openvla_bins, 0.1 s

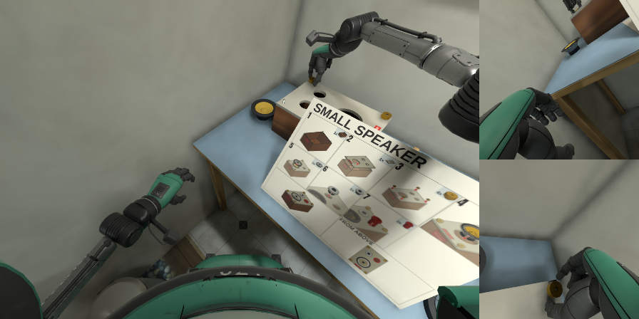R 270 -298 655, 2 56 83, -8 -82 56, 22, tips 15 21 124, 16 73 126, 6 43 74, -10 40 66, -21 39 60. L -172 94 581, 15 19 97, -34 93 -13, 46, tips 15 -17 124, 21 -77 125, 4 -77 125, -13 -77 121, -27 -79 109. Base. Head 0 50. Camera 528, -1 -56 -83

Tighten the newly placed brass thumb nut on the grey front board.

128 128 128 128 128 128 38 128 129 128 128 127 128 128 128 128 128 128 128 128 128 128 128 128 128 128 128 128 122 128 128 128 128 128 128 128 128 128 128 128 128 128 128 128 128 128 128 128 128
